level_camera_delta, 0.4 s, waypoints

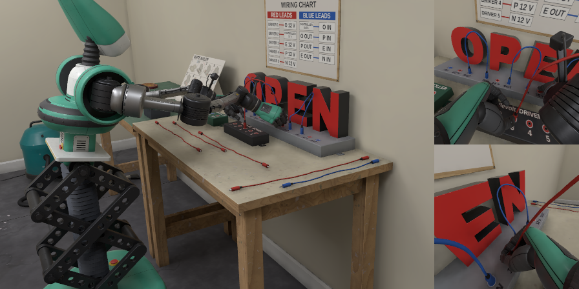R 243 513 1817, 49 71 50, 72 0 -70, 0, tips 16 41 124, 17 51 125, 6 45 63, -10 43 56, -22 42 51. L 67 489 1861, 58 71 -40, -56 0 -83, 13, tips 15 -27 124, 15 -66 126, 6 -43 73, -10 -40 66, -21 -39 60. Base. Camera 578, -2 31 95, 100 6 0

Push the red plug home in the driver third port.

R500501500499500499500t501516494i502486494m500500500r500500500l500500499 L479468515500500500499t500499500i500500500m500500500r500499500l500500500 B500500500
